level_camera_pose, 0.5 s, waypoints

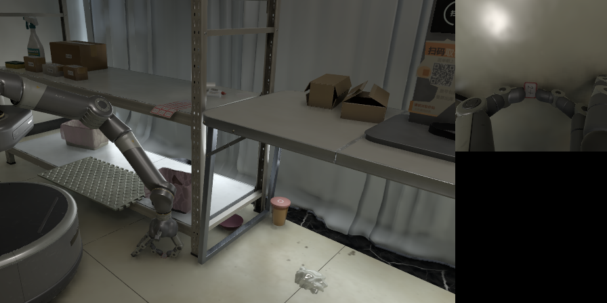R -225 953 1290, -1 100 0, -99 -1 16, 16, tips 0 -22 158, 30 118 163, 0 17 160, -30 118 163. Camera 957, 1 36 93, 100 -3 0
R444738572499600500401499516016t500500500i500500500m500500500r500500500

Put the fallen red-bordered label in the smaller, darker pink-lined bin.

R444737572499600500401499516012t500502500i500500499m500498499r500498501
